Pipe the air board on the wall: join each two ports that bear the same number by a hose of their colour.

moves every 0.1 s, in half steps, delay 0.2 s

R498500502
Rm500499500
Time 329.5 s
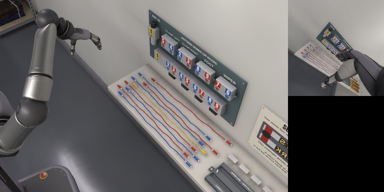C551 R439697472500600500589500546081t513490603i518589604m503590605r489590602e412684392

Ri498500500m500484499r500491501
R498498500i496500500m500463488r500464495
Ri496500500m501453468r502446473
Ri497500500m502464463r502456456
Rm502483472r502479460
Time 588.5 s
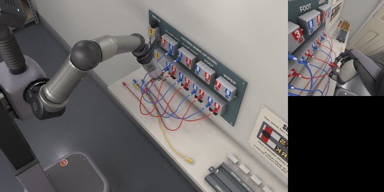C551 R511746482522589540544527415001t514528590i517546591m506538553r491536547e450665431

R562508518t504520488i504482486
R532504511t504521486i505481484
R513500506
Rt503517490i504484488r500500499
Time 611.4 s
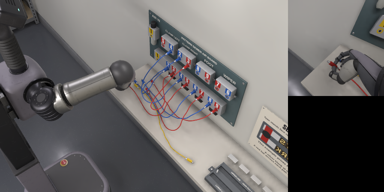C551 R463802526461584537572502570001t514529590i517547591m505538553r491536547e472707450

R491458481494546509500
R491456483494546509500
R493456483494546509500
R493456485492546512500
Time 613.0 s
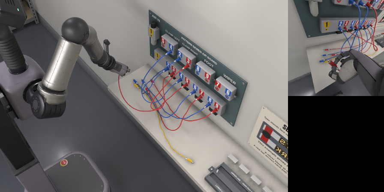C551 R463772517491585552592528471001t515529590i517547591m505538553r491536547e438667461

R515458491492546514500
R515460493492546514500
R517460495494546511500
R522458496494544511500
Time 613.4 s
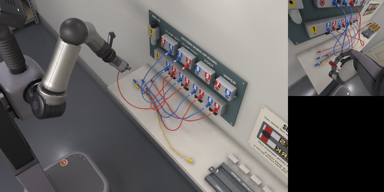C551 R467764515500587550576532444001t515529590i517547591m505538553r491536547e439665456

R526456497494540509500
R538448497495534507500
R555440499497524505500
R576436503498514502500e523506480
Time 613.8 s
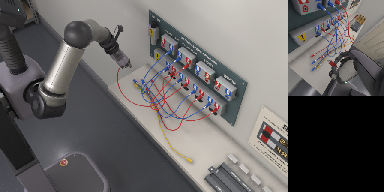C551 R470758514506588546560534428001t515529589i517547591m505538553r491536547e441666454

R593440508e530514485
R604456514e536526498
R609474521e543538511
R600492523t502510496i500489493e538542522
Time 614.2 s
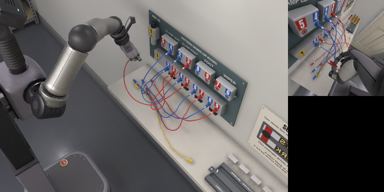C551 R484748515508589545553534423001t515529589i517547591m505538553r491536547e445667451

R576504519t503512494i501487491
R547508514t503514492i501485489
R521504506t503516490i502484487
Rt502513493i502487491m500500499
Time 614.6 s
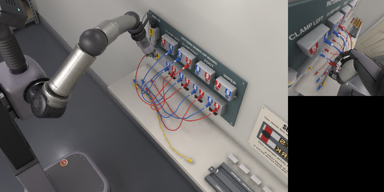C551 R501747519508589545553534422001t516529590i516547591m505538553r491536547e453674454

Rt502509496i502491494r500501499
hold
hold
Ri498490493m500500501r500500501
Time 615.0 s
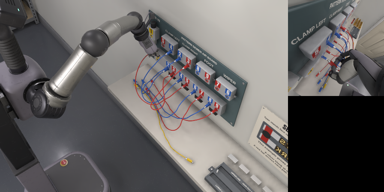C551 R502747519508589545553534423001t516529590i518547591m505538552r491536546e453675454

hold
hold
Ri500491494
hold
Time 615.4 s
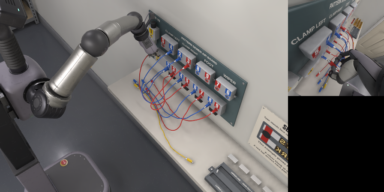C551 R502747519508589545553534423001t516529590i517547591m505538553r491537547e453675454

hold
Ri501492496
hold
hold
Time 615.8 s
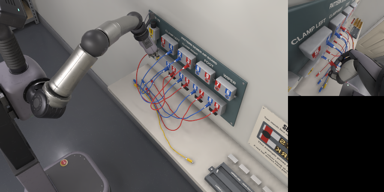C551 R502747519508589545553534423001t517528591i516547591m505538553r491537547e453675454

hold
hold
hold
hold
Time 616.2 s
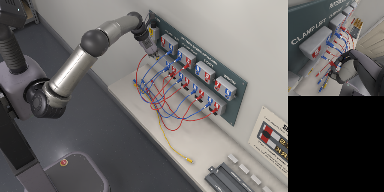C551 R502747519508589545553534423001t517528591i516547591m505538553r491537547e453675454

hold
hold
R505500507498492502500
R515502516498482502500
R522502521497476505500t500510494i502492495
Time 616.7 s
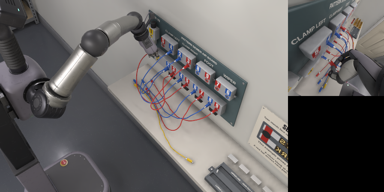C551 R502747519508589545553534423001t517528591i516547591m505538553r491537547e453675454

R522504521497476505500
R515502514498482502500
hold
hold
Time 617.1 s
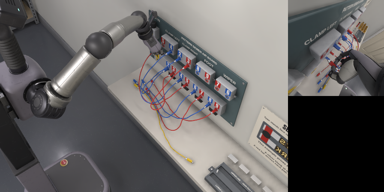C551 R505748522500590544562534429001t516529590i518547591m505538553r491537547e456678455

hold
hold
hold
hold
